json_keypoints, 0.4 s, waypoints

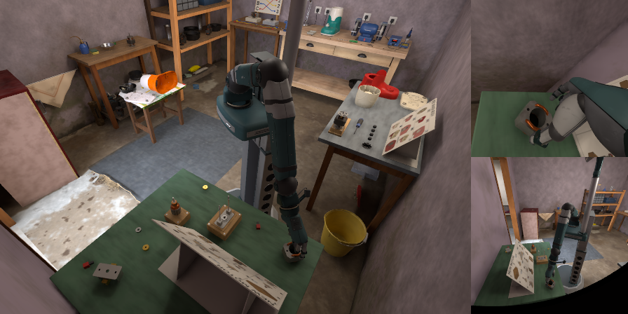R 113 617 79, -7 1 -100, 21 98 0, 53, tips 15 0 124, 15 93 125, 6 44 74. Base. Camera 508 912 883, -33 -67 -67, -91 42 2
{"arm": {"points": [121.7, 615.3, 198.7, 105.5, 581.3, 79.0, 120.9, 652.6, 79.0], "thumb": [14.8, 0.2, 124.2], "index": [15.0, 92.8, 125.0], "middle": [6.5, 43.5, 73.9]}, "base": [0.0, 0.0, 0.000]}

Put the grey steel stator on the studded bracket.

{"arm": {"points": [120.2, 615.8, 171.8, 104.0, 582.1, 52.1, 119.4, 653.2, 52.1], "thumb": [15.3, 0.2, 124.1], "middle": [6.5, 43.5, 74.1]}}
